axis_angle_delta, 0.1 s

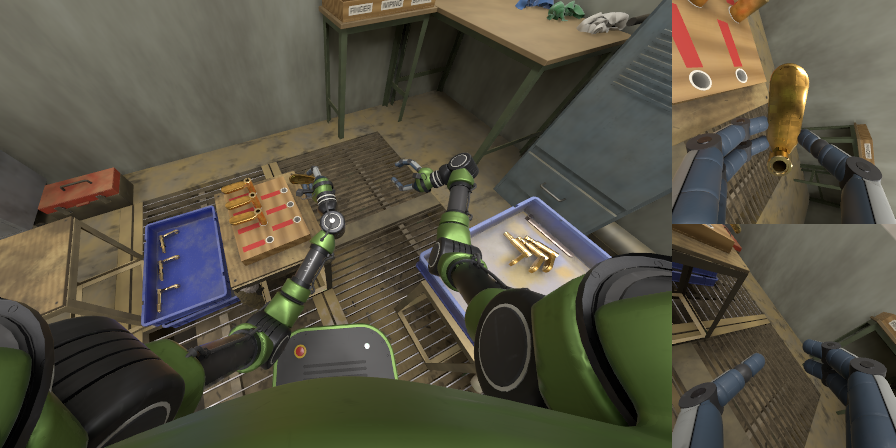R 730 -296 631, 70 65 -31, 62 -31 72, 40, tips 0 -29 145, 12 28 147, -12 28 146. L 670 52 680, 82 39 -42, 51 -18 84, 28, tips 0 22 145, 12 -24 146, -12 -22 146. Base. Head -4 58. Camera 103 -6 1283, 53 -4 -85, -7 -100 0

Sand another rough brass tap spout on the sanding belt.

right position: -1.2 -4.3 -0.3; rotation: 0.51 0.23 -0.83 13.3; gripper: 4.0; thumb: 0.0 -0.1 0.0; index: 0.0 0.0 0.0; middle: 0.0 0.0 0.0
left position: 0.0 0.6 0.3; rotation: -0.69 0.66 0.30 3.3; gripper: 1.3; thumb: 0.0 -1.9 -0.7; index: 0.0 1.7 -0.6; middle: 0.0 1.7 -0.6
head: -0.1 0.0
